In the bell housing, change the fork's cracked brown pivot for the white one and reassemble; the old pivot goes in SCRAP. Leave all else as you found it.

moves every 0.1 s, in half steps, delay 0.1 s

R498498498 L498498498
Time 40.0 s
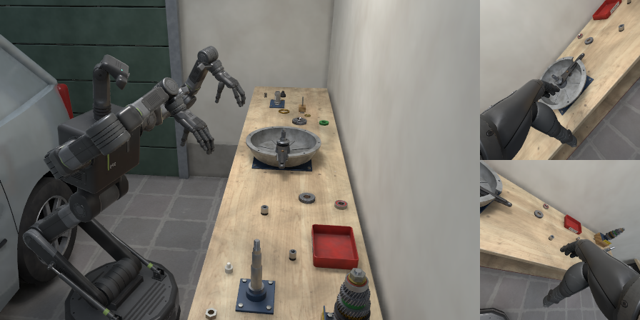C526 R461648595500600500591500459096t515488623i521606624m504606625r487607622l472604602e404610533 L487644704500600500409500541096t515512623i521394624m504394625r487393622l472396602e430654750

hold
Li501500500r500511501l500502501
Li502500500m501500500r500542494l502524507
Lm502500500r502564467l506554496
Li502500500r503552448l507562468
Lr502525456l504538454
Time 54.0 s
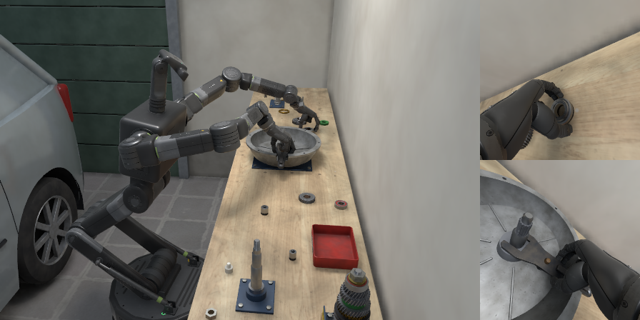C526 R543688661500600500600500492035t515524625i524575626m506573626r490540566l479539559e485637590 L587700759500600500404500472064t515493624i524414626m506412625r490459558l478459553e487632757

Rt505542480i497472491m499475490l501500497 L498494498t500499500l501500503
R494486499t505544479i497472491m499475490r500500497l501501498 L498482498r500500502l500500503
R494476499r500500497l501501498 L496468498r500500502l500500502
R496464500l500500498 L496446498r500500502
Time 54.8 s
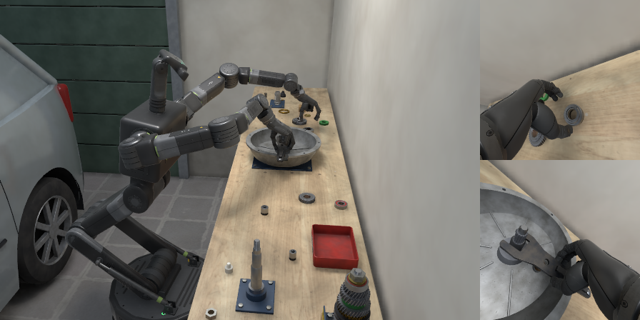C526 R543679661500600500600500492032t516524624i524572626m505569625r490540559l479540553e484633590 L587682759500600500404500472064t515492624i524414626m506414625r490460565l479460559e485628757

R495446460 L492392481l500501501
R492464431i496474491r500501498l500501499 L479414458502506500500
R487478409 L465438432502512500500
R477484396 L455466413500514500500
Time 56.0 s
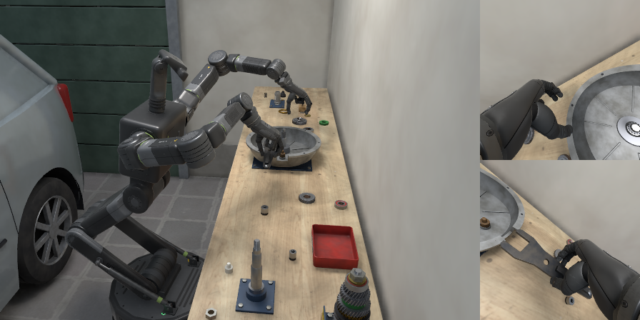C526 R524662608501600500600499493032t516524624i523572626m505569625r490542556l478542551e463627540 L563658708501600501400501499064t515492624i524414626m506414625r490460566l478461560e475611756

R482488466t504544478r500501500 L453494399498516500500
R490492483 L451496399498516500500
L451494397500516500500
L452494401500514500500
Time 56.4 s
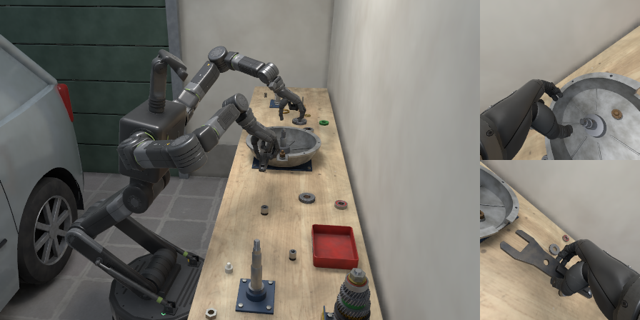C526 R522661604500600500600500493032t515524624i523572625m505570625r490543556l478542551e460627536 L554658689500600500400500509064t515492624i524414626m506414625r490460566l478461560e476607751

L454498407500514500500
L463510426498512500500
L473524447498510500500e522506483
L484544472e530526496
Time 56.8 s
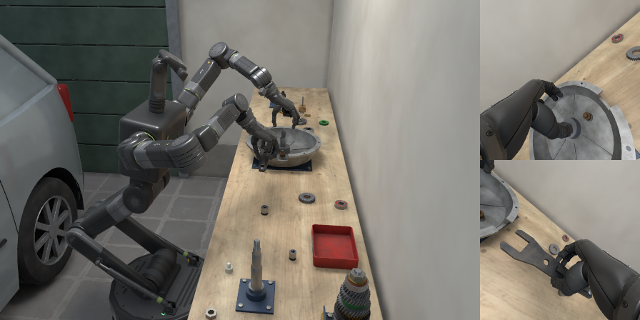C526 R522661603500600500600500493032t515524624i523572625m505570625r490543556l478542551e460627536 L546659671501600500402501518064t515492624i524414626m506414625r490460566l478461560e478601743

L492560487e530528498
L495568495e524524497
L496566498
L498552500500500500500
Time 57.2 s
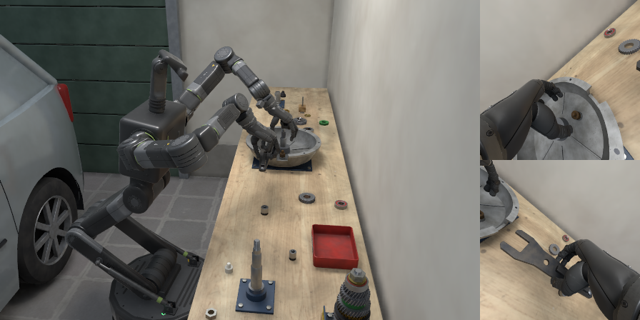C526 R522661604500600500600500493032t515524624i523572625m505570625r490543556l478542551e460627536 L544673668500600500402500519064t515492624i524414626m506414625r490460566l478461560e483605742

L498534500
L498518500
hold
hold
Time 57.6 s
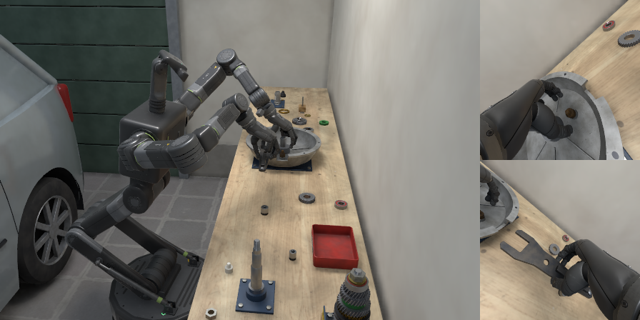C526 R522661604500600500600500493032t515524624i523572625m505570625r490543556l478542551e460627536 L544680669500600500402500519064t515492624i524414626m506414625r490460566l478461560e486608741

hold
Rt503544479
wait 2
L496506500500500498500t500495500i500504500m500505500
L496516500500500496500
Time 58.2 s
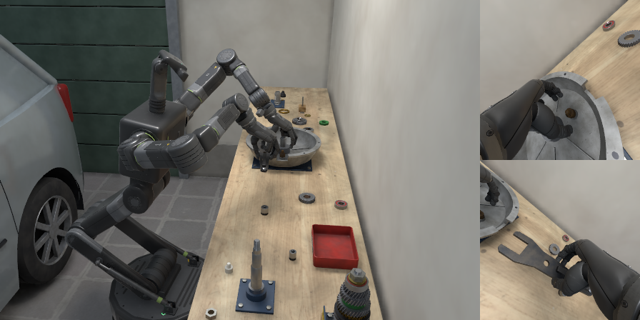C526 R522661604500600500600500493032t512524624i523571625m505570625r490543556l478542551e460627536 L544680669500600500402500519064t515492624i524414626m506414625r490460566l478461560e486608741

L498526500499500494500t500495500i500505500m500505500
Rt508544479 L498532500499500492500t500496500i500505500m500504500
L498532500t501500500i501500500m500501500
L496528500t501488499i500506500m500506499r500500499l500500499
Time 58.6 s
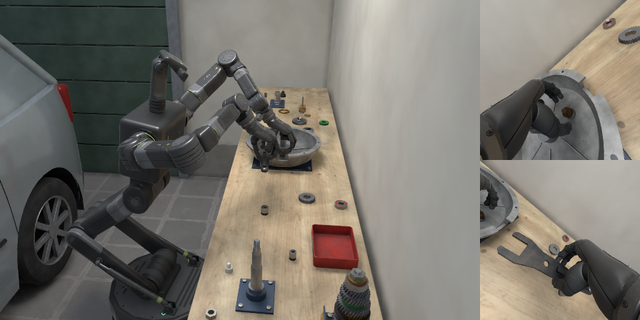C526 R522661604500600500600500493031t512524624i523571625m505570625r490543556l478542551e460627536 L545685669504600500402504519053t515487624i523419626m506420626r490460566l478461560e487610741

L498522500t500499500i500502500m500501500r500499500l501500500
L498518498t500491499i499506499m500506499r500500499l500500499
L498510498t499503500i500499500m500499500r500500501l501500500
Li500499500
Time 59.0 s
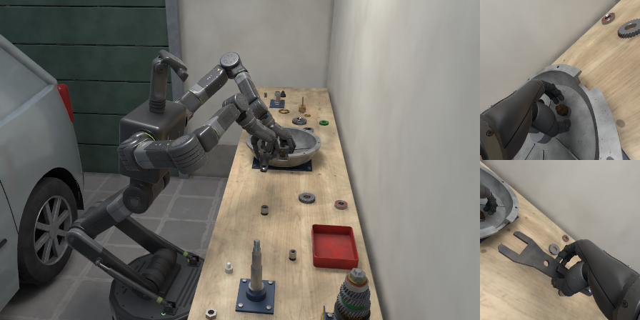C526 R522661604500600500600500493032t513524624i523571625m505570625r490543556l478542551e460627536 L545691669505600500402505519044t516482624i524423625m506424625r490460566l479461559e489612741

Ll500500501
hold
Lt500497500i500503500m500502500
Lt500491500i500509500m500508500
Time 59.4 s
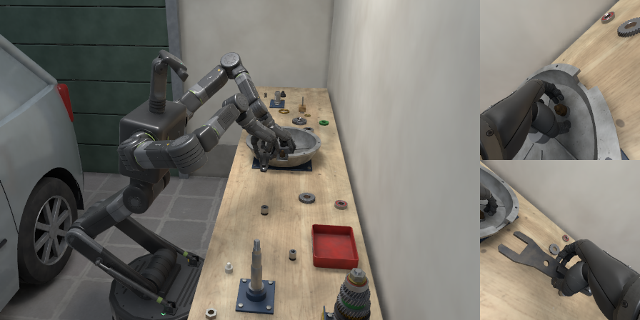C526 R522661604500600500600500493032t513524624i523571625m505570625r490543556l478542551e460627536 L545691669505600500402505519046t515483624i524423625m506423625r490460567l478461560e489612741

Lt500488500i500512500m500511500
Lt500489500i500512500m500512500
Lt500490500i500512500m500512500
Lt500492500i500506500m500505500
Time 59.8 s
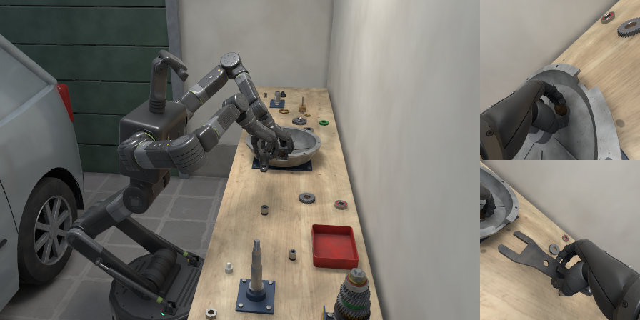C526 R522661604500600500600500493032t513524624i523571625m505570625r490543556l478542551e460627536 L545691669505600500402505519022t515471624i524435626m506434625r490460567l478461560e489612741

Rt508545478 L496498500t500502500i500501499m500501499
Lt501489496i499506497m500506496r500500498l501500498
Lt503477491i498512495m499513494r500500497l501500497
Lt504468486i497518494m499518492
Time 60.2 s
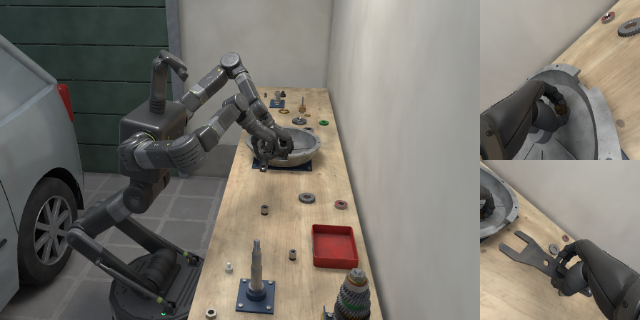C526 R522661604500600500600500493032t514524624i523571625m505570625r490543556l478542551e460627536 L545691669505600499402505519017t515468624i524438625m506435625r490460566l479461559e489612741

Lt503473488i497515494m499516493r500500497l501500497
L498496500500500498500t502472488i497516495m500517493r500500497
L498496502t502471487i497516494m500518492l501500497
L498490502t502474489i498514495m500516493r500500497
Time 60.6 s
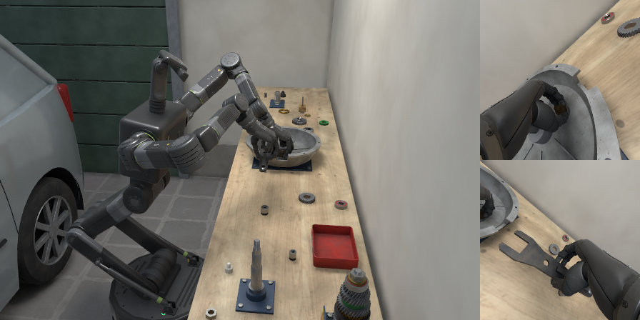C526 R522661604500600500600500493032t514524624i523571625m505570625r490543556l478542551e460627536 L545691668506600499402506519014t516467623i524440625m506436625r490460562l479461556e489612741

L498482502t501479491i498512495m499514494l500500498
L498476500t501476490i497514495m499516493r500499497l500500498
L498470500t501472488i496515494m499518492l500499498
L498466500t502471487i497516494r500499498
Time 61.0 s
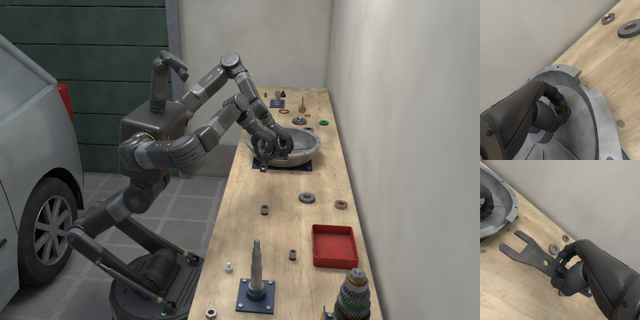C526 R522661604500600500600500493032t514524624i523571625m505570625r490543556l478542551e460627536 L545690669505600499402505519015t516467623i524440625m506436625r490460559l479461553e489611741

L498460500l500499499
L498460500m500518491r499499498l500499499
L500456498i497513494
L500440498
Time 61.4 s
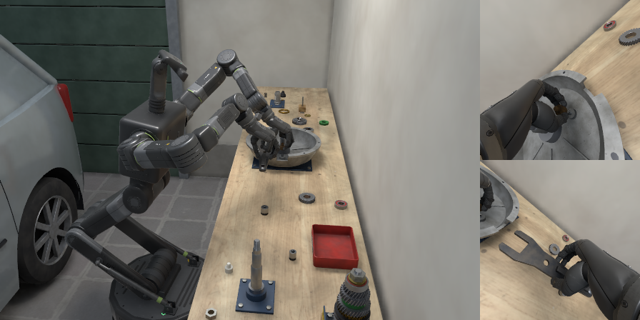C526 R521661604500600500600500493032t514524624i523571625m505570625r490543556l478542551e460627536 L544682669506600499402506519013t516467623i525442625m507436625r490459557l479459551e486609742

L498420500t500477491i497509496m498515493r500498499l500499499e479482509
L500408502t500480492i498507497m498513494
L507408509
L527430521500494502500m500514494
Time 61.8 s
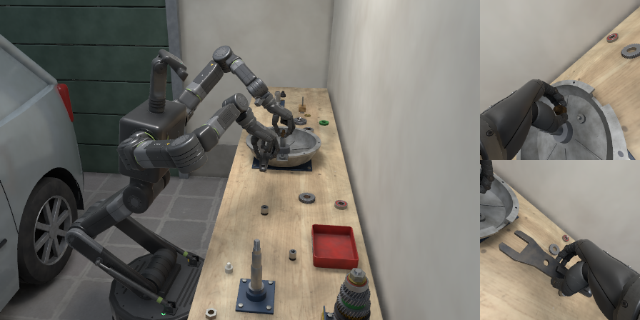C526 R522661604500600500600500493032t514524624i523571625m505570625r490543556l478542551e460627536 L545665669506600499402506519014t515467623i524441624m506436625r490457556l478458550e482605743

L549456536498486502500
L569484550500480502500
L578502561500478502500
L580512563500478502500t502478491i498508497
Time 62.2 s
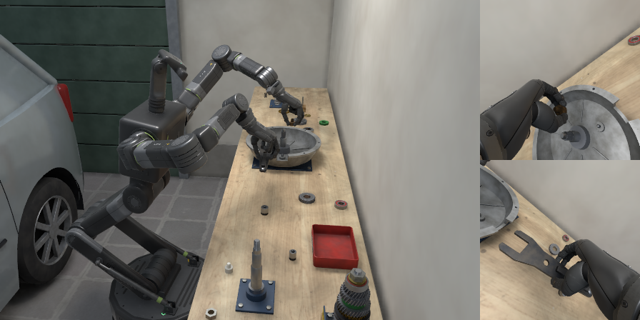C526 R522661604500600500600500493032t514524624i523571625m505570625r490543556l478542551e460627536 L557658678504600499400504509014t515468623i524441624m506436625r490457556l478458550e481604743

L582516565500478500500t501479493i498508498
L580520561500476500500t502478491i498508497
L582524563500474502500t502475490i498510497m499516493
L580528561500474502500t503471487i498512495m499518491e545538476
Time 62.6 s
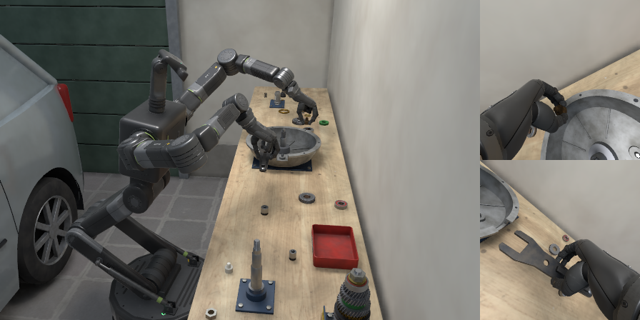C526 R522661604500600500600500493032t514524624i523571625m505570625r490543556l478542551e460627536 L575662691502600499400502492014t515468623i524441625m506436625r490457556l478458550e487607740

L577528557500476500500t503470487i497513495e544548481
L569526554500478500500e541542475
L556520546502482500500i497512495m499519491e535530470
L538512530502488500500
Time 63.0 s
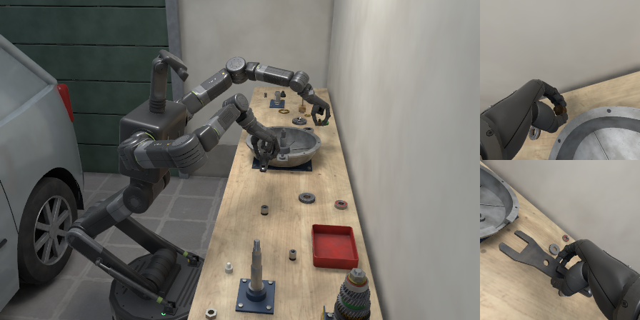C526 R522661604500600500600500493032t514524624i523571625m505570625r490543556l478542551e460627536 L591669703500600499403500475014t515467623i523442625m507436625r490457556l478458550e496616735

L522506517500494500500
L511500507500496498500t502477491i499508497m499515493
Lt501479493i499507498m498514494
hold
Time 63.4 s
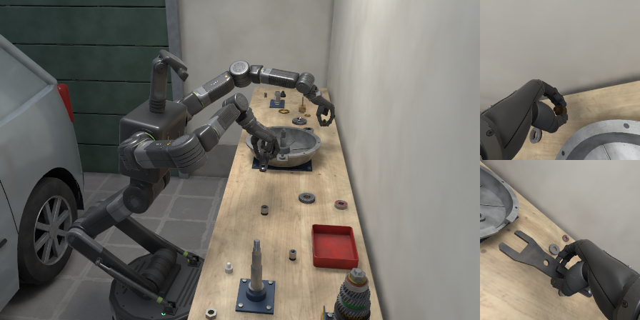C526 R522661604500600500600500493032t514524624i523571625m505570625r490543556l478542551e460627536 L596671707500600500405500470014t515468623i524442625m507436625r490457556l478458550e499619731

Lm499514494
hold
B500496498
B501488495
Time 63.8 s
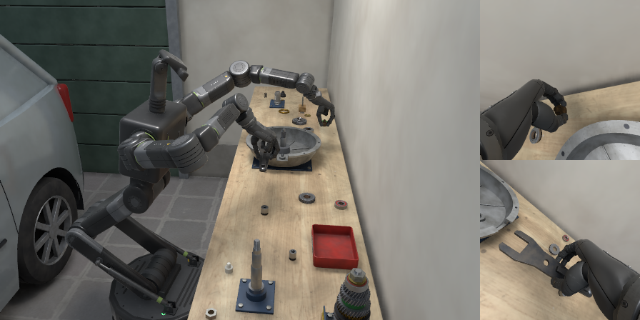C526 R522661604500600500600500493032t514524624i523571625m505570625r490543556l478542551e460627536 L596671707500600500405500470014t515468624i524441625m506436625r490457556l478458550e499619731

B503479492
B504470488
B504463484
B505455481
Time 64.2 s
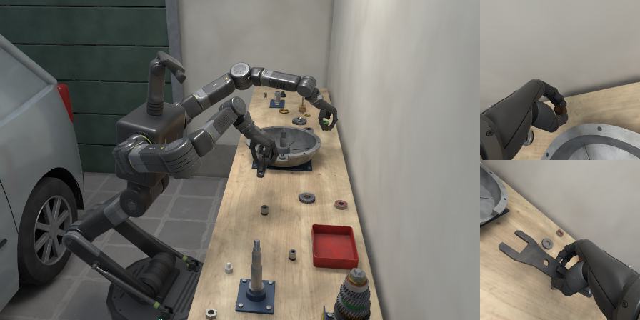C526 R519661590500600500599500490032t514524624i523571625m505570625r490543556l478542551e456627526 L597671691500600500404500473014t515468624i524441625m506436625r490457556l478458550e500619721

B506449479
B506443477
B506438475
B506434473
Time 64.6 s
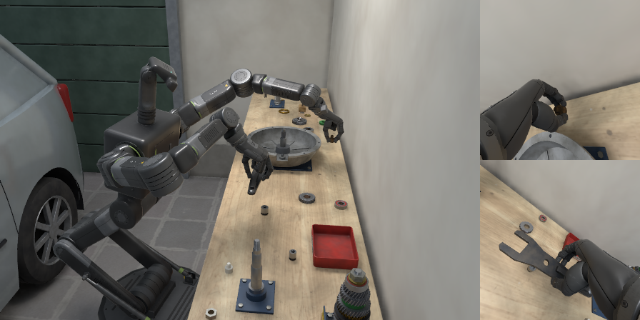C526 R512661561500600500599500483032t514524624i523571625m505570625r490543556l478542551e445627502 L596671656500600500402500479014t515468624i524441625m506436625r490457556l478458550e501619694

B507431471
B507431471
B507429471
B507429471
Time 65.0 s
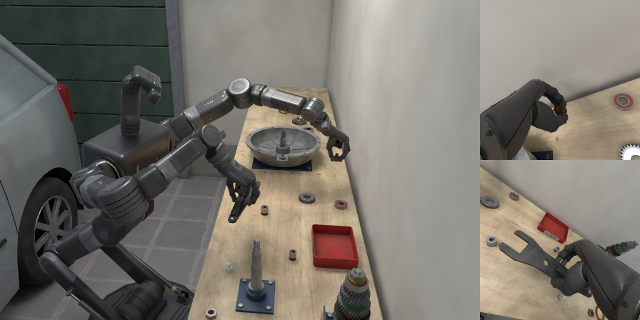C526 R499661522500600500597500475032t514524624i523571625m505570625r490543556l478542551e428627471 L591671610500600500401500488014t515468624i524441625m506436625r490457556l478458550e500619657

B506431472
B506432472
B506437474
B506441475
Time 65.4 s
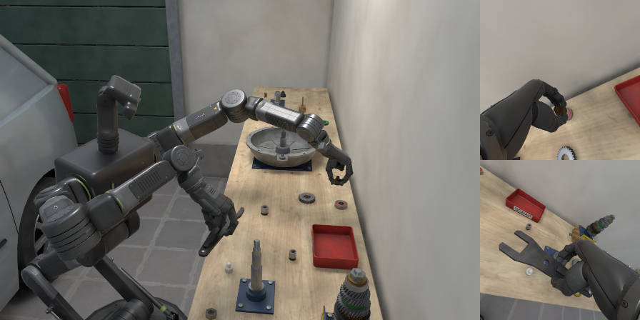C526 R483661486500600500594500467032t514524624i523571625m505570625r490543556l478542551e408627440 L582670566500600500400500496014t515468624i524441625m506436625r490457556l478458550e495619620

B506447478
B505455481
B505461484
B504468487
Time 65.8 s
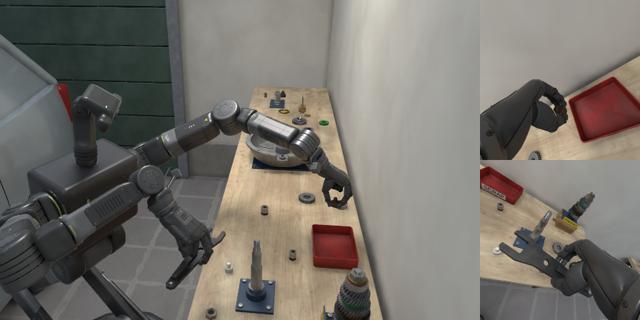C526 R469661459500600500592500461032t514524624i523571625m505570625r490543556l478542551e391627417 L573670532500600500400500502014t515468624i524441625m506436625r490457556l478458550e490619590

B503476491
B501485494
B500494497
hold
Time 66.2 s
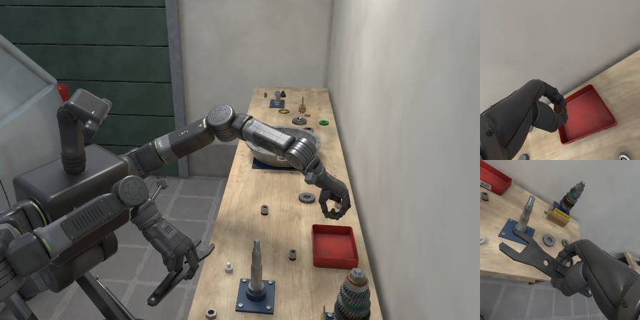C526 R463661448500600500591500459032t514524624i523571625m505570625r490543556l478542551e382627407 L568670519500600500400500505014t515468624i524441625m506436625r490457556l478458550e486619577

hold
hold
hold
hold
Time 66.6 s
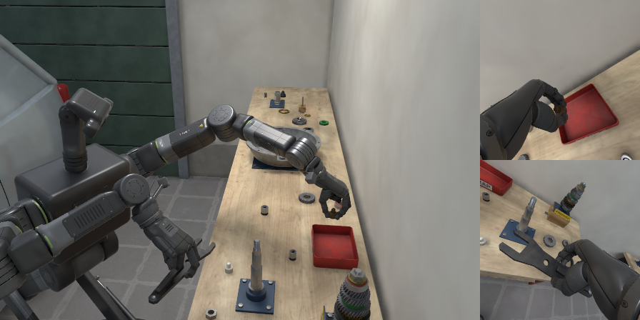C526 R464661450500600500591500459032t514524624i523571625m505570625r490543556l478542551e382627407 L569671521500600500400500505014t515468624i524441625m506436625r490457556l478458550e486619577

hold
hold
hold
L500506500
L504516500
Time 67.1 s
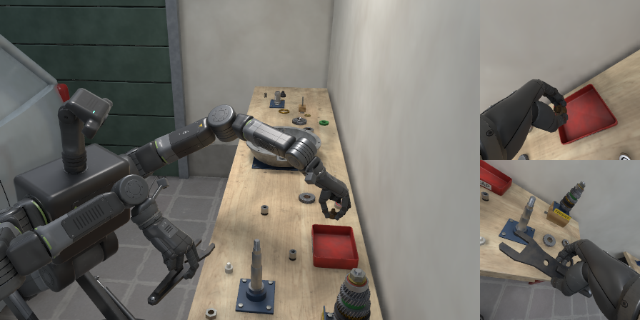C526 R463661449500600500591500459032t514524624i523571625m505570625r490543556l478542551e382627407 L569671520500600500400500505014t515468624i524441625m506436625r490457556l478458550e486619577

L508530497
L510540497
L508548499
L506548499
